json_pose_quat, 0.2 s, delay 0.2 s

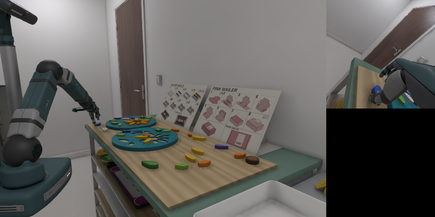R 94 698 41, 4 32 -95, 4 95 32, 35, tips 15 12 125, 15 81 126, 6 43 74. Base. Camera 551 -696 362, -1 98 -17, 100 0 -3
{"arm": {"position": [0.094, 0.698, 0.041], "rotation": [0.016, 0.025, 0.987, 0.160], "gripper": 0.035, "thumb": [0.015, 0.012, 0.125], "index": [0.015, 0.081, 0.126], "middle": [0.006, 0.043, 0.074]}, "base": [0.000, 0.000, 0.000]}

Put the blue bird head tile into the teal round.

{"arm": {"position": [0.122, 0.710, 0.041], "rotation": [0.019, 0.042, 0.986, 0.162], "middle": [0.006, 0.043, 0.073]}}
